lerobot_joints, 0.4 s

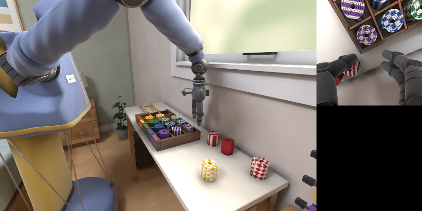R joints 117 33 -124 98 -67 18 77, 821 -221 115, 3 1 -100, 25 97 2, 57, tips 0 -40 176, 15 39 178, -15 39 178. Torso joints 587. Base. Camera 530 -929 434, 11 94 -31, 99 -12 -3
{"j1.pos": 116.5, "j2.pos": 32.9, "j3.pos": -124.5, "j4.pos": 97.9, "j5.pos": -66.6, "j6.pos": 17.6, "j7.pos": 76.9, "grip.pos": 37, "thumb_x.pos": 0.0, "thumb_y.pos": -40.3, "thumb_z.pos": 176.5, "index_x.pos": 15.2, "index_y.pos": 39.0, "index_z.pos": 178.0, "middle_x.pos": -15.2, "middle_y.pos": 39.0, "middle_z.pos": 177.8, "t1.pos": 586.5, "forward.pos": 0.0, "left.pos": 0.0, "turn_left.pos": 0.0}

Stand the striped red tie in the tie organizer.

{"j1.pos": 115.4, "j2.pos": 35.4, "j3.pos": -125.9, "j4.pos": 90.9, "j5.pos": -66.8, "j6.pos": 18.0, "j7.pos": 60.8, "grip.pos": 38, "thumb_x.pos": 0.0, "thumb_y.pos": -40.2, "thumb_z.pos": 176.5, "index_x.pos": 15.2, "index_y.pos": 38.8, "index_z.pos": 178.0, "middle_x.pos": -15.2, "middle_y.pos": 38.9, "middle_z.pos": 177.8, "t1.pos": 586.6, "forward.pos": 0.0, "left.pos": 0.0, "turn_left.pos": 0.0}
